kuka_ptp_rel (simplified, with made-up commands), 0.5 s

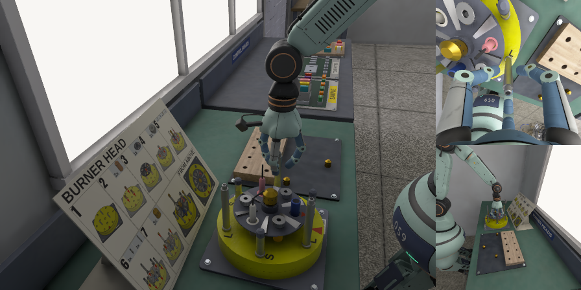R joints 18 9 122 4 42 97, 361 -114 996, 1 1 -100, -46 -89 -1, 33, tips 0 -25 146, 21 12 146, -21 12 146. Torso joints 282. Base. Camera 542 529 1448, -5 -86 -51, -99 9 -5

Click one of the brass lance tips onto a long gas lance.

PTP_REL {A1 0.96, A2 -4.61, A3 -2.32, A4 -0.32, A5 6.97, A6 -0.36}
GRIP(35.4)
